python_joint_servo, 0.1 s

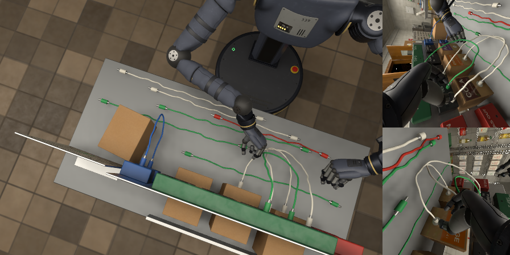R joints 55 27 -71 107 29 -51 -22, 573 23 119, 73 -4 -68, 6 100 0, 14, tips 16 26 124, 15 67 125, 7 43 74, -10 40 66, -21 39 60. L joints 73 66 -57 100 102 -58 -77, 597 279 298, 68 0 -74, 2 100 1, 14, tips 16 -26 125, 15 -67 125, 6 -44 72, -10 -41 64, -22 -40 58. Torso joints 607. Base. Camera 733 -136 1345, -15 -7 -99, -34 94 -2
right.servo_j([0.962, 0.477, -1.236, 1.864, 0.505, -0.887, -0.387])
right.gripper.move(0.014)
right.move_thumb(0.016, 0.026, 0.124)
right.move_index(0.015, 0.067, 0.125)
right.move_middle(0.007, 0.043, 0.074)
right.move_ring(-0.010, 0.040, 0.066)
right.move_little(-0.021, 0.039, 0.060)
left.servo_j([1.279, 1.152, -0.990, 1.747, 1.789, -1.004, -1.338])
left.gripper.move(0.014)
left.move_thumb(0.016, -0.026, 0.125)
left.move_index(0.015, -0.067, 0.125)
left.move_middle(0.006, -0.044, 0.072)
left.move_ring(-0.010, -0.041, 0.064)
left.move_little(-0.022, -0.040, 0.058)
torso.move(0.607)
base.move(0.000, 0.000, 0.000)

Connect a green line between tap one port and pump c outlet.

right.servo_j([0.880, 0.544, -1.195, 1.987, 0.364, -1.000, -0.257])
right.move_index(0.016, 0.067, 0.125)
right.move_ring(-0.010, 0.040, 0.065)
right.move_little(-0.022, 0.039, 0.059)
left.servo_j([1.219, 1.306, -1.015, 1.920, 1.693, -0.878, -1.166])
left.move_middle(0.006, -0.044, 0.073)
left.move_ring(-0.010, -0.041, 0.065)
torso.move(0.606)
